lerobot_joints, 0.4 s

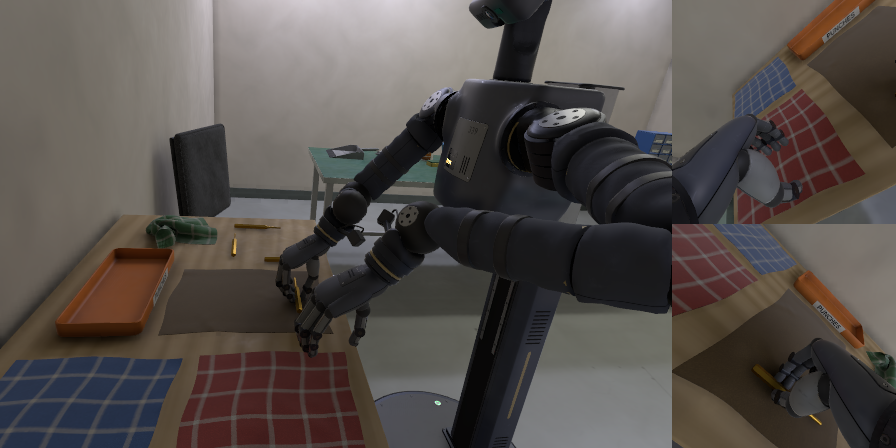R joints 35 17 -69 112 6 -91 64, 444 17 817, 0 0 -100, 99 13 0, 8, tips 15 34 125, 21 58 125, 4 56 125, -12 52 122, -28 54 109. L joints 61 77 -86 138 31 -65 74, 412 266 892, 0 0 -100, -100 0 0, 52, tips 15 -14 124, 21 -81 125, 4 -81 125, -12 -81 122, -27 -83 109. Torso joints 698. Base. Camera 529 771 1279, -19 -91 -36, -98 16 9
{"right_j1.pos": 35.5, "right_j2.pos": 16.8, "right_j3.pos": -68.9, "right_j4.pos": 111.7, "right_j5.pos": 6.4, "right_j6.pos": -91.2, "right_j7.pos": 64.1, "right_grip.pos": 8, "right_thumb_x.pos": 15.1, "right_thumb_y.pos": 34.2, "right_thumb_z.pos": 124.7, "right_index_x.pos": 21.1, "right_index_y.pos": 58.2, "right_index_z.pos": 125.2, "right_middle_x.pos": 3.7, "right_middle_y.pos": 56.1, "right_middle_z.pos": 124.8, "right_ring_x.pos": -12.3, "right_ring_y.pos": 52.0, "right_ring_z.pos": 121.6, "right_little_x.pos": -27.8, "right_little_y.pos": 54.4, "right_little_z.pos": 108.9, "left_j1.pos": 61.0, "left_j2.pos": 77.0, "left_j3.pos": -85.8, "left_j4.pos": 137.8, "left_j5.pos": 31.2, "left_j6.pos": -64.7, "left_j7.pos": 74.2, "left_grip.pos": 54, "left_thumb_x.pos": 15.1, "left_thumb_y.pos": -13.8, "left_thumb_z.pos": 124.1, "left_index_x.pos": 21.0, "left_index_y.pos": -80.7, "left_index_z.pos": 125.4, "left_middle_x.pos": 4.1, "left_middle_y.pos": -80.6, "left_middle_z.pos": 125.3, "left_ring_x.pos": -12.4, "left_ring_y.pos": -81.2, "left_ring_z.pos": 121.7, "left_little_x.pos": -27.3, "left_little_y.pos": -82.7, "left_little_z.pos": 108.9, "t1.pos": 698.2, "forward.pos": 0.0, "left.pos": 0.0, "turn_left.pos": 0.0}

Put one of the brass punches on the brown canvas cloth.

{"right_j1.pos": 35.5, "right_j2.pos": 16.9, "right_j3.pos": -68.8, "right_j4.pos": 111.7, "right_j5.pos": 6.5, "right_j6.pos": -91.1, "right_j7.pos": 64.1, "right_grip.pos": 17, "right_thumb_x.pos": 14.6, "right_thumb_y.pos": 29.2, "right_thumb_z.pos": 125.1, "right_index_x.pos": 21.2, "right_index_y.pos": 62.8, "right_index_z.pos": 125.5, "right_middle_x.pos": 3.6, "right_middle_y.pos": 60.5, "right_middle_z.pos": 125.1, "right_ring_x.pos": -12.4, "right_ring_y.pos": 56.0, "right_ring_z.pos": 121.6, "right_little_x.pos": -27.8, "right_little_y.pos": 59.7, "right_little_z.pos": 108.9, "left_j1.pos": 61.0, "left_j2.pos": 77.0, "left_j3.pos": -85.8, "left_j4.pos": 137.8, "left_j5.pos": 31.2, "left_j6.pos": -64.7, "left_j7.pos": 74.2, "left_grip.pos": 54, "left_thumb_x.pos": 15.2, "left_thumb_y.pos": -13.5, "left_thumb_z.pos": 124.1, "left_index_x.pos": 20.9, "left_index_y.pos": -80.2, "left_index_z.pos": 124.6, "left_middle_x.pos": 4.1, "left_middle_y.pos": -80.5, "left_middle_z.pos": 125.4, "left_ring_x.pos": -12.4, "left_ring_y.pos": -81.2, "left_ring_z.pos": 121.6, "left_little_x.pos": -27.3, "left_little_y.pos": -82.7, "left_little_z.pos": 108.9, "t1.pos": 698.2, "forward.pos": 0.0, "left.pos": 0.0, "turn_left.pos": 0.0}
